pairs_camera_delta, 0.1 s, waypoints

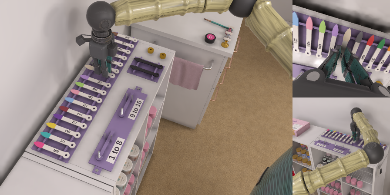R -153 -100 1084, -9 60 79, 38 -72 59, 13. Camera 862, 9 -60 -79

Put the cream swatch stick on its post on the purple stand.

position x=+5 y=+8 z=-38 rotation rx=-0.8 ry=+5.8 rz=+6.8 grip=-7
